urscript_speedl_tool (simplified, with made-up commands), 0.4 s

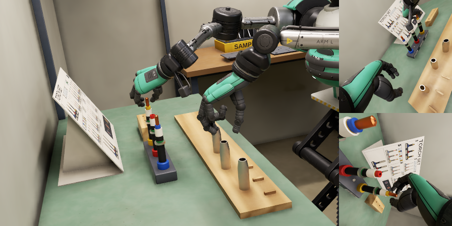R -113 357 1192, -13 71 69, -98 0 -18, 18, tips 14 31 124, 24 64 125, 5 63 125, -10 41 60, -22 40 54. L 83 340 851, 0 100 -1, 95 -1 -31, 34, tips 15 -22 124, 24 -71 125, 6 -71 125, -10 -40 66, -21 -39 59. Base. Camera 519, -4 32 95, 99 12 0

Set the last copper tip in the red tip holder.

right: speedl(in_tool([-0.057, -0.009, -0.047, 0.00, 0.04, -0.03]), a=5)
right: rq_move(210)
right: set_thumb([0.000, 0.000, 0.000])
right: set_index([0.000, 0.000, 0.000])
right: set_middle([0.002, -0.002, 0.002])
right: set_ring([0.000, -0.002, 0.009])
right: set_little([-0.001, -0.002, 0.010])
left: speedl(in_tool([0.000, 0.000, 0.000, 0.00, 0.00, 0.00]), a=5)
left: rq_move(164)
left: set_thumb([0.000, 0.000, 0.000])
left: set_index([0.000, 0.000, 0.000])
left: set_middle([0.000, 0.000, 0.000])
left: set_ring([0.000, 0.000, 0.000])
left: set_little([0.000, 0.000, 0.000])
set_base([0.000, 0.000, 0.000])
